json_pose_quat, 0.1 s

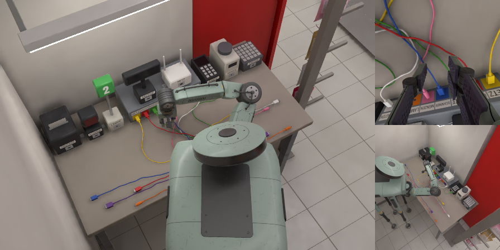R 509 240 105, 19 3 -98, -17 99 0, 35. Base. Camera -577 99 1771, 54 2 -84, 3 -100 -1
{"arm": {"position": [0.509, 0.240, 0.105], "rotation": [0.099, -0.084, 0.992, 0.009], "gripper": 0.035}, "base": [0.000, 0.000, 0.000]}

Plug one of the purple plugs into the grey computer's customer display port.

{"arm": {"position": [0.507, 0.185, 0.102], "rotation": [0.096, -0.006, 0.995, -0.002]}}
